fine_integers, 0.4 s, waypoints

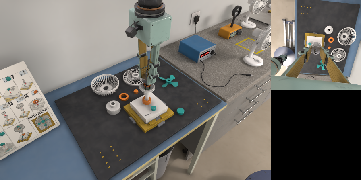R 494 -682 222, 0 0 -100, -4 -100 0, 41. Camera 850 -235 689, -40 -60 -69, -82 57 -2
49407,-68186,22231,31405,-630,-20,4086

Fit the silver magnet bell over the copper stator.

49392,-68190,20949,31395,-630,-10,3566
